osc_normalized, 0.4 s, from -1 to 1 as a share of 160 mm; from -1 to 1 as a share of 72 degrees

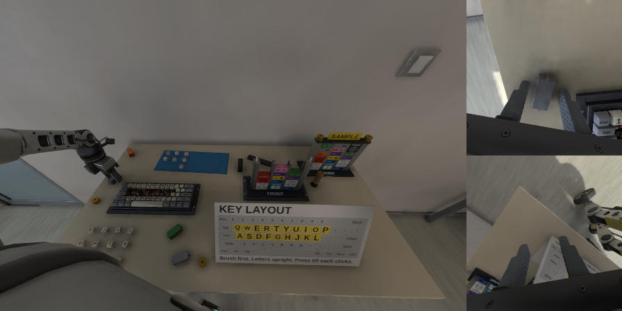R 300 -379 260, 0 0 -100, -94 35 0, 44. L 331 640 21, 0 0 -100, -3 -100 0, 44. Base. Head 19 45. Camera 117 27 556, 67 23 -71, 33 -94 0

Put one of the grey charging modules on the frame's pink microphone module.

[0.000, 0.000, 0.000, 0.000, 0.000, 0.000, 0.20, 0.000, 0.000, 0.000, 0.000, 0.000, 0.000, 0.93, 0.000, 0.000, 0.000, 0.000, 0.000]
